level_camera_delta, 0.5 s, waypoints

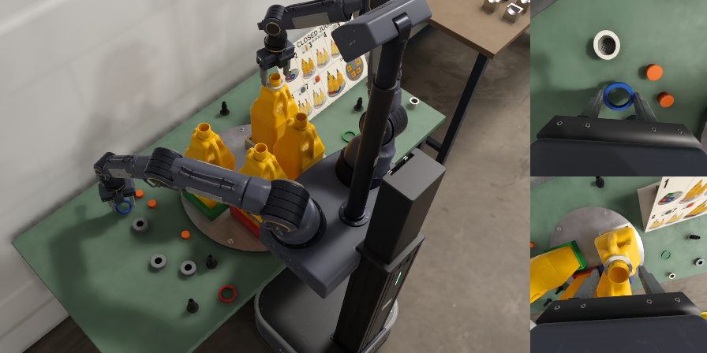R 29 1257 1290, 0 100 0, 84 0 54, 71. L -490 1602 1028, 0 100 0, 97 0 26, 54. Base. Camera 1620, 0 81 58, 100 0 0

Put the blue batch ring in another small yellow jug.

R575485471500499500505 L530387502500500500491
